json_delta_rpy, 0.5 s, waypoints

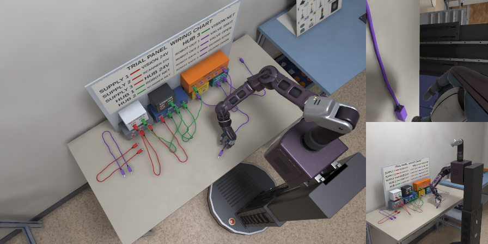R 281 76 58, -26 63 -73, -92 -39 0, 16, tips 13 19 104, 13 60 105, 6 37 62, -8 33 56, -18 33 50. Base. Camera 80 473 1322, 32 -22 -92, -58 -81 -1

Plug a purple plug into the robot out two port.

{"arm": {"position": {"x": -10.5, "y": 25.7, "z": -46.2}, "rotation": {"roll": 4.6, "pitch": 2.0, "yaw": 0.2}, "grip": 0.21, "thumb": {"thumb_x": 0.0, "thumb_y": -0.2, "thumb_z": 0.6}, "index": {"index_x": -0.1, "index_y": -0.2, "index_z": 0.0}, "middle": {"middle_x": 0.0, "middle_y": 0.2, "middle_z": -0.5}, "ring": {"ring_x": 0.0, "ring_y": -0.1, "ring_z": 0.0}, "little": {"little_x": 0.2, "little_y": -0.4, "little_z": 0.3}}, "base": {"forward": 0.1, "left": 0.0, "turn_left": 0.0}}
